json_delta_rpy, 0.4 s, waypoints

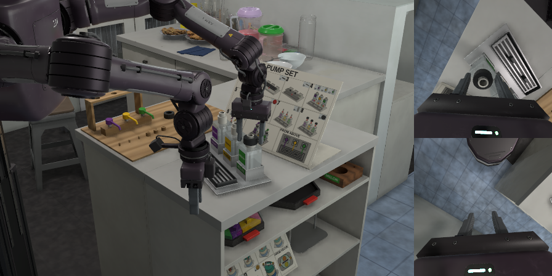R 490 -156 159, 0 0 -100, 4 100 0, 40. L 618 246 137, -1 1 -100, -97 25 1, 56. Base. Camera 600 -1108 783, -8 90 -43, 100 8 -1

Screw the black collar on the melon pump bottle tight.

{"right": {"position": {"x": 0.0, "y": 0.1, "z": 0.0}, "rotation": {"roll": -0.1, "pitch": 0.0, "yaw": 0.0}}, "left": {"position": {"x": -0.2, "y": -0.2, "z": 0.1}, "rotation": {"roll": 0.0, "pitch": -0.3, "yaw": 29.8}}, "base": {"forward": 0.0, "left": 0.1, "turn_left": 0.0}}
